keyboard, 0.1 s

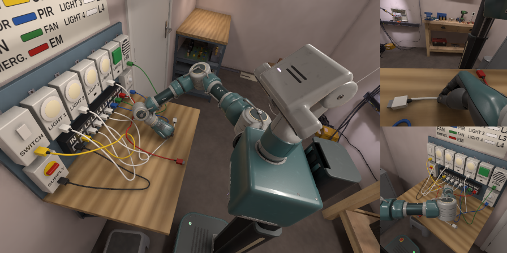R 4 722 656, 28 86 42, 84 0 -55, 0, tips 17 42 126, 17 51 126, 6 45 63, -10 42 56, -22 42 51. Base. Camera 738, 11 71 70, 99 -15 0

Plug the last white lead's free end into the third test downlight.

-
